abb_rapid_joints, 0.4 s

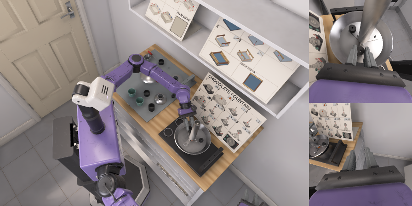R joints 112 65 63 65 135 67 -87, 660 -404 255, 55 64 -54, 76 -65 0, 31. L joints 84 45 88 97 102 56 -61, 532 31 131, 6 -72 -69, -100 -8 0, 23. Torso joints 777. Base. Camera 200 -490 1325, 12 52 -85, 98 -22 0
T_ROB_R: MoveAbsJ [111.6,64.6,63.4,64.9,135.0,66.9,-87.3], vmax, fine, tool0;
T_ROB_R: g_MoveTo 31.2;
T_ROB_L: MoveAbsJ [84.3,44.8,88.1,97.4,101.9,55.7,-61.0], vmax, fine, tool0;
T_ROB_L: g_MoveTo 23.1;
Set_torso [777.1];
Set_base [0.0,0.0,0.0];

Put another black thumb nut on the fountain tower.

T_ROB_L: MoveAbsJ [84.5,44.4,87.7,96.9,101.6,56.1,-60.9], vmax, fine, tool0;
T_ROB_L: g_MoveTo 0.0;
